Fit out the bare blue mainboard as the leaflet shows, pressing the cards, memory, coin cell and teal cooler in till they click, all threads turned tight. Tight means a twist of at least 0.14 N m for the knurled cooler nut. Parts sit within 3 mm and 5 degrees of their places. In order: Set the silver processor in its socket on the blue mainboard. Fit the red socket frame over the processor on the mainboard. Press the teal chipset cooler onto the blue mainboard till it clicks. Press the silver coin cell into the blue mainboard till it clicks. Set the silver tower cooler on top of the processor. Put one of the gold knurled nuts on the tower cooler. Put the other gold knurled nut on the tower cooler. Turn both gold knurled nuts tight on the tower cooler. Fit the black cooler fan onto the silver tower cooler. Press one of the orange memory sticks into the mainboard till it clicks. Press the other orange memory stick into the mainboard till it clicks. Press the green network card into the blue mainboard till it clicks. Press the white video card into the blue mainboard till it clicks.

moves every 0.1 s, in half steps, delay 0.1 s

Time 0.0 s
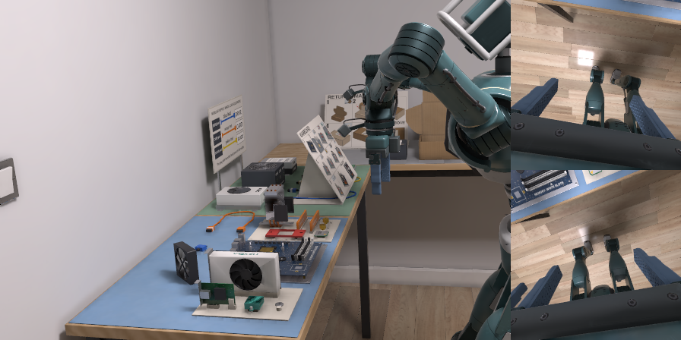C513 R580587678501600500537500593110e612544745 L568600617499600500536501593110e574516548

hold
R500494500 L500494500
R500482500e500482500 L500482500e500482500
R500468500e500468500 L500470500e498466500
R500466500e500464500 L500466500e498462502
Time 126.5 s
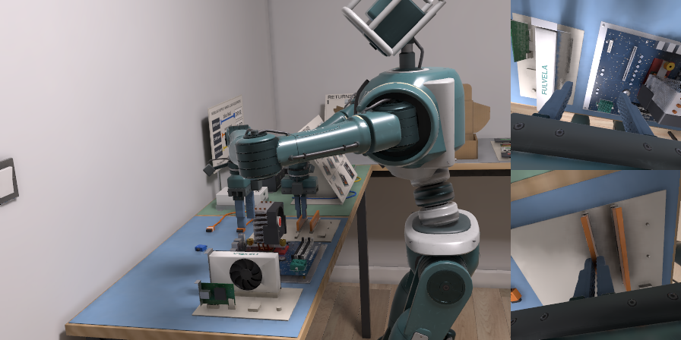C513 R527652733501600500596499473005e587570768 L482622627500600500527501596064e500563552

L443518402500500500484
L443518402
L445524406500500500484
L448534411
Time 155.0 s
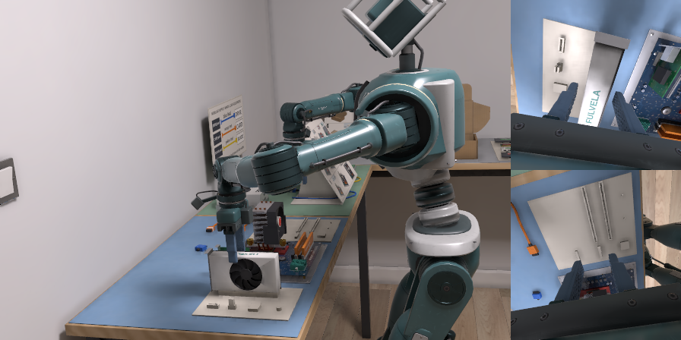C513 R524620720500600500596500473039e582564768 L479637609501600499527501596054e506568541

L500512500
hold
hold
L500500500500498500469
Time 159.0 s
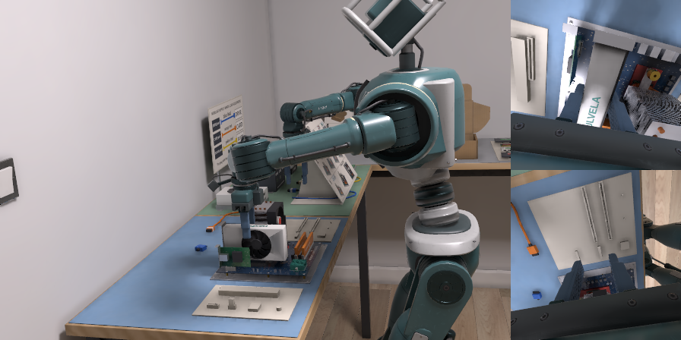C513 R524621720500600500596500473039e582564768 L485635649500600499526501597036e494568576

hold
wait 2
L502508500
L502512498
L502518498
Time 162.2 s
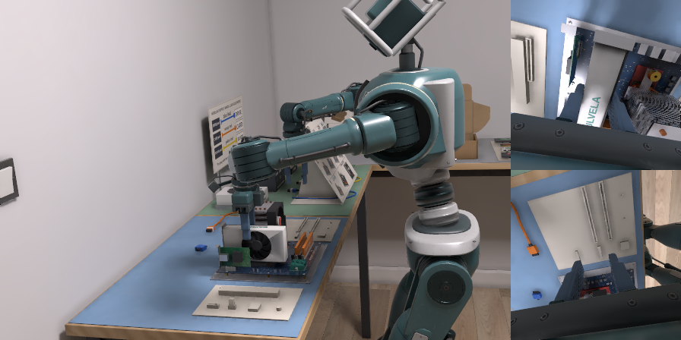C513 R524620720500600500596500473039e582564768 L485636650499600499526501596041e494569576

hold
hold
L502498500
L502480500
L500464500
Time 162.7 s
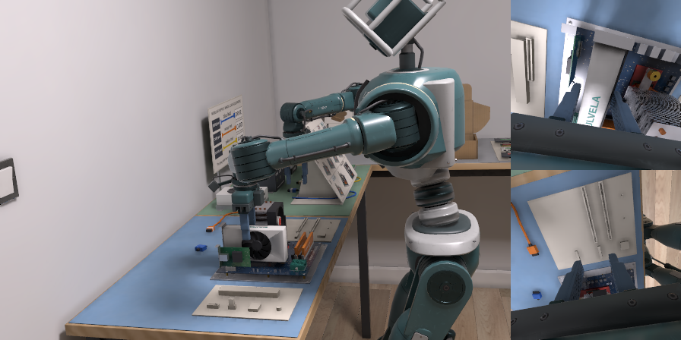C513 R524621720500600500596500473039e582564768 L486634650499600499527501596046e494568576

L500460500
L501464494
L511476475
L521484451
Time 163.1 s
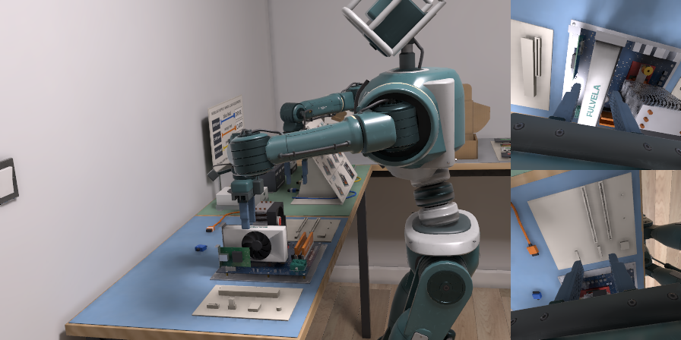C513 R524621720500600499596500473039e582564768 L486627648499600499527501596046e494564573

L530488426
L534484412
L540484405
L540484405498500498500
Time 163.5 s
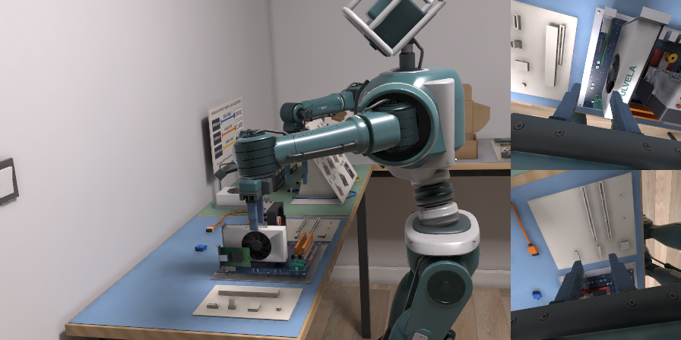C513 R524620720500600499596500473039e582564768 L494624630499600500527501596046e498563556

L540484407
L536484411
L530488426
L522490447
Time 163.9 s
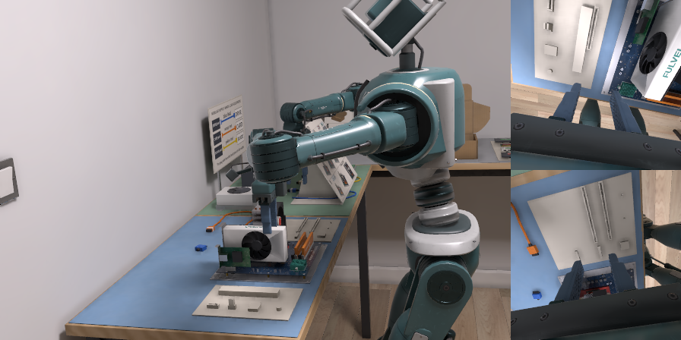C513 R524620720500600499596500473039e582564768 L501621612499600499526501596046e507561538

L511494475
hold
L500502500
hold
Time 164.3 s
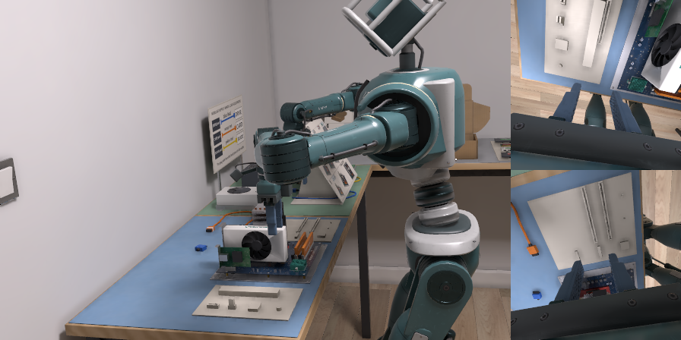C513 R524621720500600500596500473039e582564768 L503620609500600499527501596046e510560535

hold
hold
hold
hold
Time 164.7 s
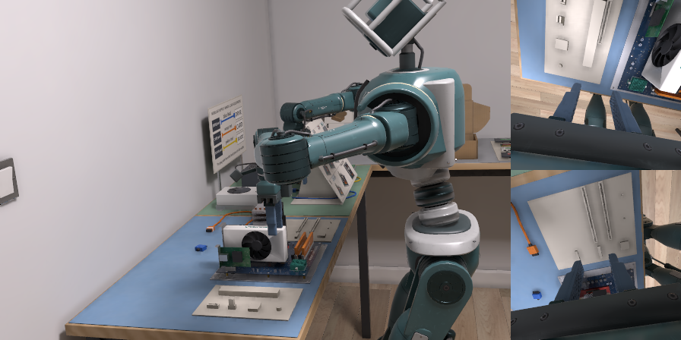C513 R524620720500600500596500473039e582564768 L503620609500600499527501596046e509560535

hold
hold
hold
hold
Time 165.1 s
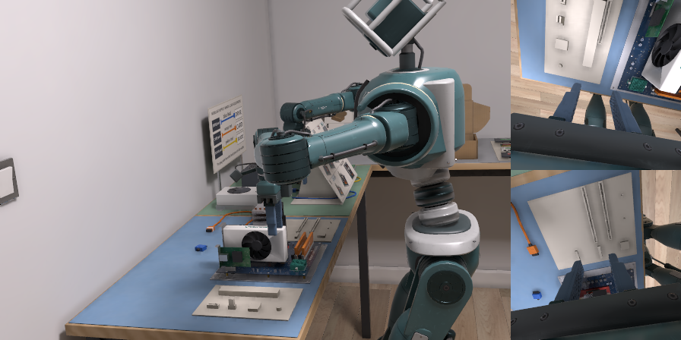C513 R524620720500600500596500473039e582564768 L503620609500600499526501596046e509560535

done
